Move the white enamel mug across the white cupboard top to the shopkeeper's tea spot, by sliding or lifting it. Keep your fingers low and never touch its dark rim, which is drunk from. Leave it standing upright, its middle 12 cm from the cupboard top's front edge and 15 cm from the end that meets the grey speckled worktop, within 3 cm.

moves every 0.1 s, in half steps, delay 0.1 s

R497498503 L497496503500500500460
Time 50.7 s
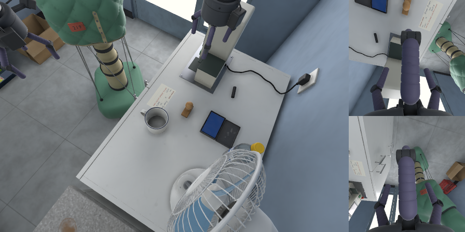C567 R410606333500600500403500474102e359502391 L534597351500600500403500474102e497511427

L493504498497492503460
L485514492492480510460
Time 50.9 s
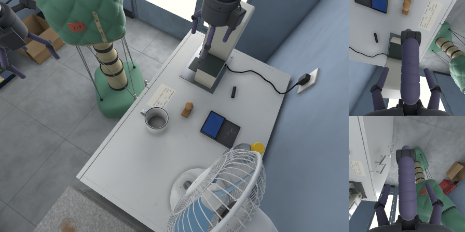C567 R410606333500600500403500474102e359502391 L533598350499600499404499472096e498511427

L471532483487468515460
R499496501 L459548473484462518460
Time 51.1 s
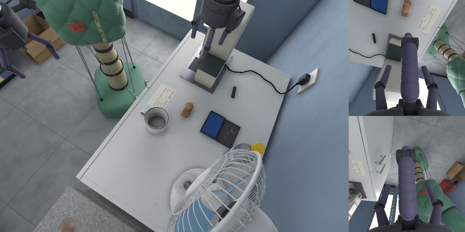C567 R410606333500600500403500474102e359502391 L532600349496600496407494465070e498511427

L448564464482460519462
L440576457483460520500
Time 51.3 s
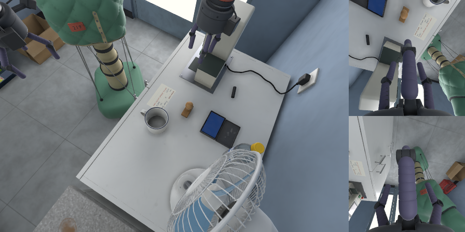C567 R410606333500600500403500474102e359502391 L528606346491599490412487454062e499512427

L434584454483460520500
L433586453482458519500
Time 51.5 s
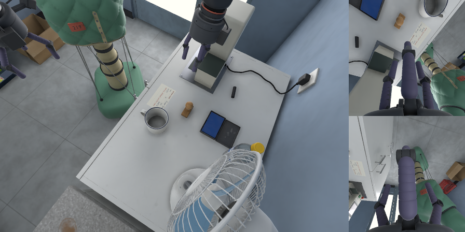C567 R410606333500600500403500474102e359502391 L522613342486598484419480445036e499515424

L433584453482458519500
L436584453481458520500
